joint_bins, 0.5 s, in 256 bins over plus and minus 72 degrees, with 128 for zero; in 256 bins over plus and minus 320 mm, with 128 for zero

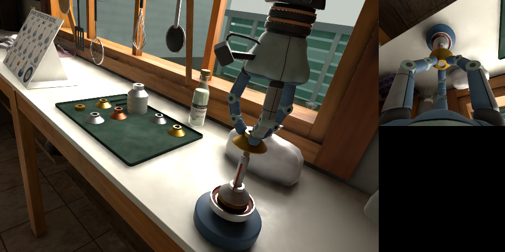R joints 16 30 67 4 77 -82, 555 -154 203, 0 3 -100, 42 91 2, 23, tips 0 -19 147, 16 9 147, -17 10 146. Torso joints 280. Base. Camera 326 -442 351, 34 84 -41, 94 -30 16

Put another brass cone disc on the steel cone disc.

128 130 133 129 121 127 14 128 128 128 128 128 128 128 128 128 128 128 128 128
